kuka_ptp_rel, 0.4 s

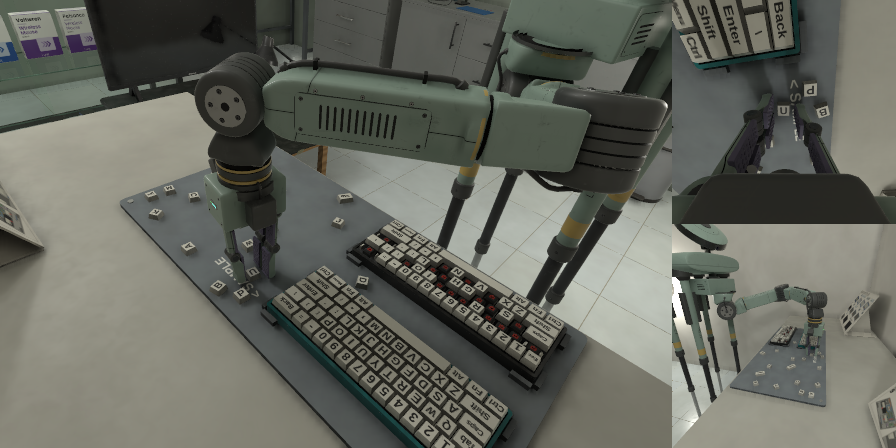R joints -42 105 91 91 -105 -89 -138, 770 -41 32, 0 0 -100, 100 -1 0, 26. Torso joints 618. Camera 949 334 440, -51 -59 -62, -79 60 8

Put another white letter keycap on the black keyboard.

GRIP(13.0)
